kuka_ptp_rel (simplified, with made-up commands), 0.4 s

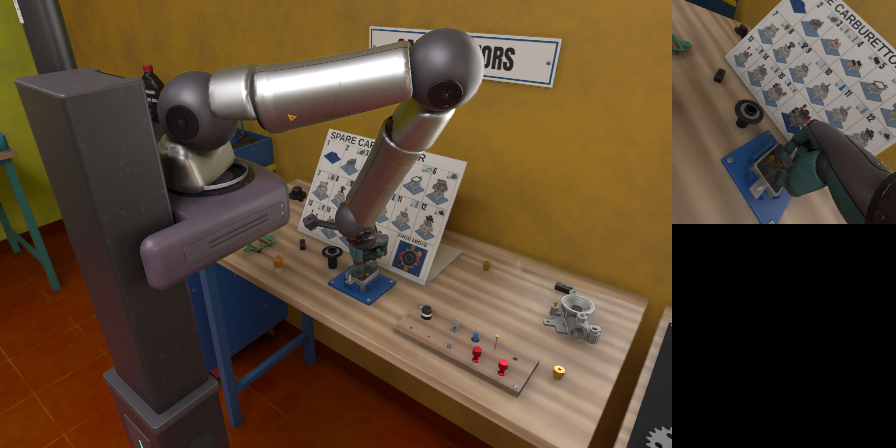R joints 61 79 26 122 -31 -31 -53, 388 -53 48, 6 4 -100, 91 40 7, 5, tips 15 32 124, 15 62 125, 7 43 73, -10 40 64, -22 40 58. Torso joints 912. Base. Camera -316 -592 657, 66 58 -48, 65 -76 -2

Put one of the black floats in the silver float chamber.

PTP_REL {A1 0.17, A2 -1.72, A3 0.45, A4 1.29, A5 0.48, A6 0.29, A7 0.30}
GRIP(5.6)
SET_middle({middle_x -0.2, middle_y 0.7, middle_z 1.3})
SET_ring({ring_x 0.1, ring_y -0.1, ring_z 1.2})
SET_little({little_x 0.3, little_y -1.0, little_z 1.6})
